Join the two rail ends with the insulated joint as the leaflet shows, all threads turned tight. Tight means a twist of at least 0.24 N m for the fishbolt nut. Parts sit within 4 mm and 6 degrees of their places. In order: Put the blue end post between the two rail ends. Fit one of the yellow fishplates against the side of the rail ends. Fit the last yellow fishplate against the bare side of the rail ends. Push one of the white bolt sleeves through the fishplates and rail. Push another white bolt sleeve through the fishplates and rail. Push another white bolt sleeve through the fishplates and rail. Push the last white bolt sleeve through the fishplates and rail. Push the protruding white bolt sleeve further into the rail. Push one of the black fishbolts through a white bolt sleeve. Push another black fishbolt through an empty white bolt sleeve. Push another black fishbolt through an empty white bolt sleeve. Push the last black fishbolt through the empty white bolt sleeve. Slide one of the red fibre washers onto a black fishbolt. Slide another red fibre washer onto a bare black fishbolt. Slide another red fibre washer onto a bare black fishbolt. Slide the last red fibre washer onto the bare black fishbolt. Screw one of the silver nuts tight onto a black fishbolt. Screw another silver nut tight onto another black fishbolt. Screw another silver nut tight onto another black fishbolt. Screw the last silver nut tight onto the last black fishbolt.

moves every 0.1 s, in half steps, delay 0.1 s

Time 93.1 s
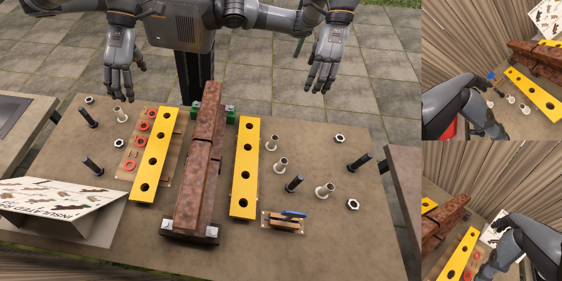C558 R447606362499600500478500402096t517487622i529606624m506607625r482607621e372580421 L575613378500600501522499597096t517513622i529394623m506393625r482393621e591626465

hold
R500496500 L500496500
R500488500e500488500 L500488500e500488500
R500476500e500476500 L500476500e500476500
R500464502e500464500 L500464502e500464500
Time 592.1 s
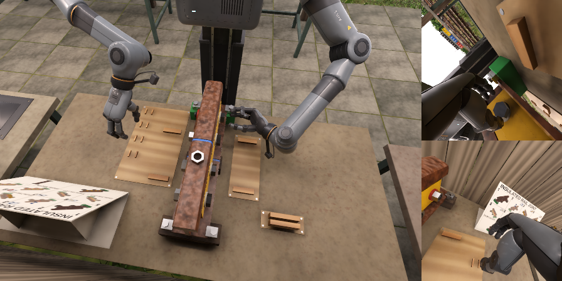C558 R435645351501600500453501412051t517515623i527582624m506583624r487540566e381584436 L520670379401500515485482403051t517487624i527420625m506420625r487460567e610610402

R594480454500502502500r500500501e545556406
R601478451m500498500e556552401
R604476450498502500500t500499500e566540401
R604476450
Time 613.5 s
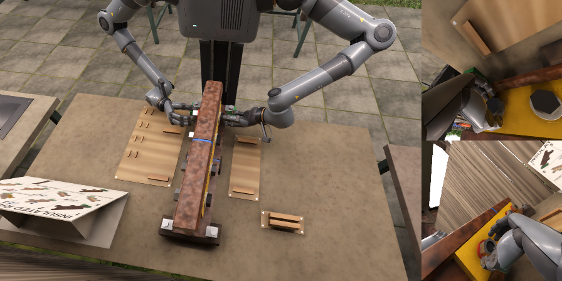C558 R481670384599500485485476404047t516515624i526578625m506578625r487540567e397627473 L512670379401500515493411454046t517485623i526422625m506422625r487460567e624601405

hold
hold
Le500508506
Le500528523
Le501542537
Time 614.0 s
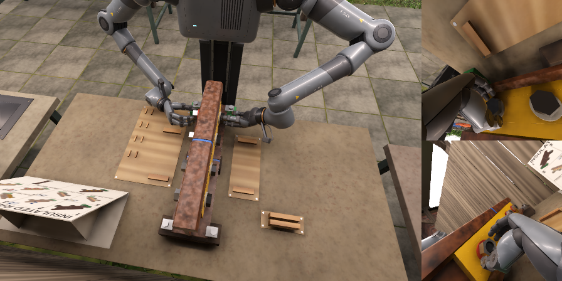C558 R481670384599500485485476404047t516515624i526578625m506578625r487540567e397627473 L513670379401500515493411454046t517485623i526422624m506422625r487460567e624602405

L500500502e497550543
Le494554546
Le490556547
Le483558549
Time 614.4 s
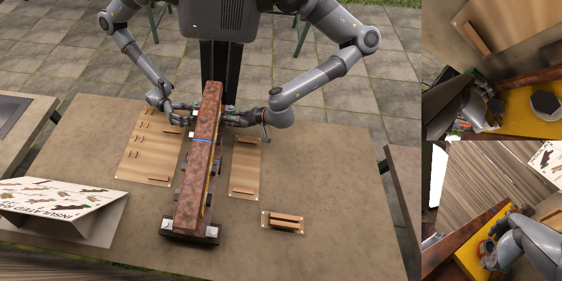C558 R481670384599500485485476404047t516515624i526578625m506578625r487540567e397627473 L513670379401500515493411454046t517485623i526422624m506422625r487460567e623612414

Le480552545
hold
hold
hold
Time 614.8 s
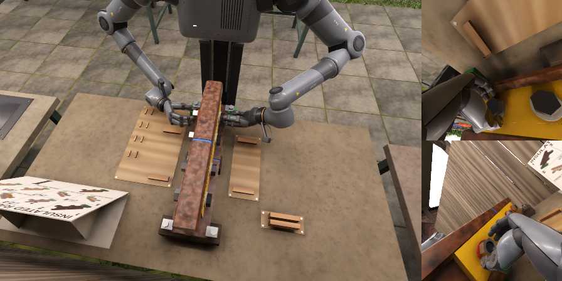C558 R481670385599500485485476404047t516515624i526578625m506578625r487540567e397627473 L512670379401500515493411454046t517485623i526422624m506422625r487460567e620621422

R500500500502500499500t500502500i500498500m500497499 Lt500498500i500502500m500503499
R502500500504500499500t500505500i500495500m500494499 L498500500498500501500t500495500i500505500m500505500
R502500500506500500500 L496500501496500501500m500505500
R500500500506500500500t500505500i500495500m500495500 L496500501496500501500t500496500i500504500m500505500
R500500500506500500500t500504500i500495500m500496500 L498500501496500501500t500497500i500504500m500505500
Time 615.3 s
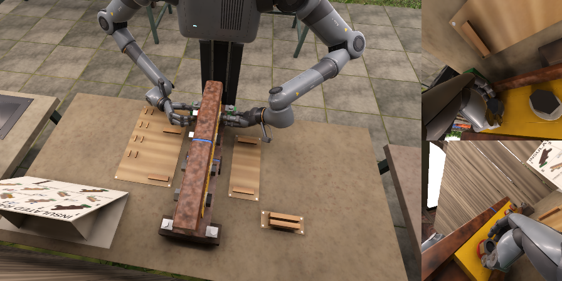C558 R481670384599500485485479403039t517519624i526574625m506573624r487540567e396626473 L512670379401500515494411456039t517481623i526426624m506426625r487460567e620621422

R502500500506500500500t500504500i500495500m500496500 L498500501496500501500t500497500i500504500m500505500
R502500500506500500500t500499500i500495500m500501500 L498500500496500499500t500497500i500504500m500505500
R500500500507500498500t500501500i500499500m500499500 L498500500496500501500t500496499i500502499m500502499
R500500500507500498500t501513497i500495498m500494498r500500499 L498498500496500501500t501483496i499507498m500507497r500500498
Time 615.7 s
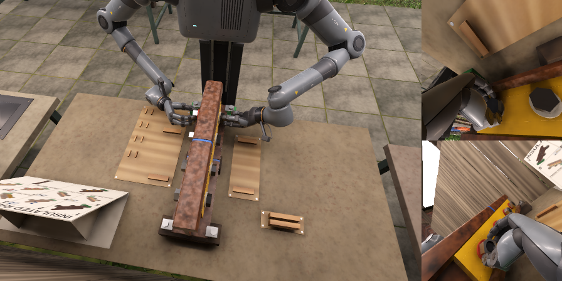C558 R481670384599500485485484402034t516520624i526569625m506571624r487540567e396626473 L512670379401500515494409459033t517479623i526430625m506430625r487460567e620621423

R502500500511500499500t503526493i499490497m500489496r500500497 L498498501491500502500t502472492i499512497m500512495r500500497
R500500500532500496500t503524494 L500500500474500504500t503470490i499514496m500515494
R500500500558500490500t503523494i499489498m500489497r500500497 L500500500457500506500t502470490i499515496m500516494r500500497
R500500500575500488500t504524493i499487497m500489497r500500497 L500500500447500507500m500517494r500500497
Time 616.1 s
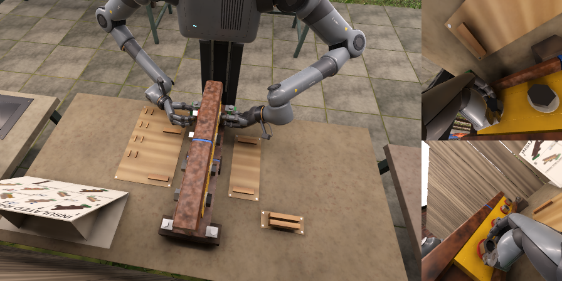C558 R481670384599500485485497401030t515523623i526569624m506569624r487540564e395624474 L511670379401500515495406468028t517476623i525432624m506430624r487460564e621621425

R500500498583500488500t504526492i499486496r500500497 L500502500440500509500
R500500498590500486500t505529491i499485496m500487496r500500497 L500502500433500510500r500500497
R502500499595500485500t505531490i499484495m500487495r500500497 L498502500429500511500
R500502498599500486500t506531490 L498502500427500510500
